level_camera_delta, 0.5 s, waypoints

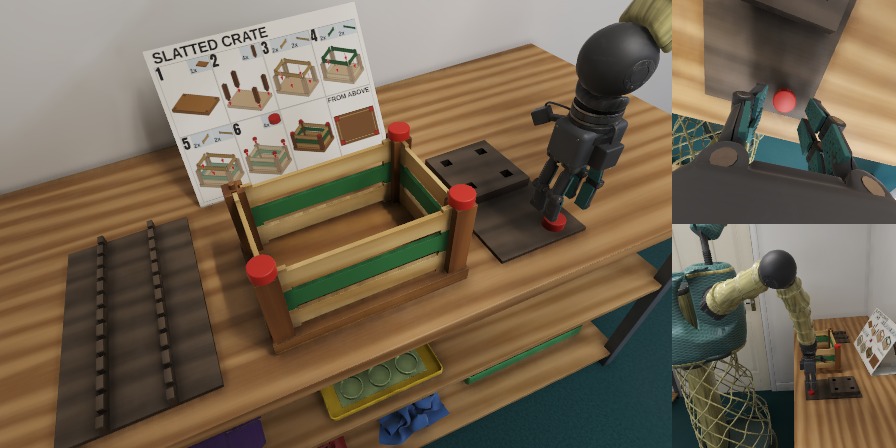R 324 493 515, -1 100 0, 93 1 37, 52. Base. Camera 1361, -6 71 70, 100 9 0

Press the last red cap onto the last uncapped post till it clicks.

R500539500 B500500500
